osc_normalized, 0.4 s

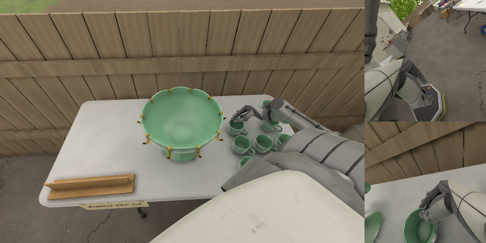R 394 -618 52, 36 72 -59, 80 -57 -21, 0, tips 17 40 134, 25 55 135, 6 56 136, -11 43 68. L 484 298 353, 0 0 -100, 93 -37 0, 21, tips 14 -25 134, 16 -76 135, 7 -47 80, -11 -43 71. Base. Head -38 50. Camera 114 -49 726, 50 -39 -77, -61 -79 0

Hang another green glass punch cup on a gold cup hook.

[-0.004, 0.003, 0.015, 0.000, 0.000, 0.000, 1.00, 0.002, -0.008, 0.006, 0.000, 0.000, 0.000, 0.000, 0.000, 0.000, 0.000, 0.004, -0.029, 0.000, 0.000, 0.000, 0.000, 0.000, 0.000, 0.61, 0.000, 0.000, 0.000, 0.000, 0.000, 0.000, 0.000, 0.000, 0.000, 0.000, 0.000, 0.000, 0.000, 0.000, 0.000, 0.000, 0.000]
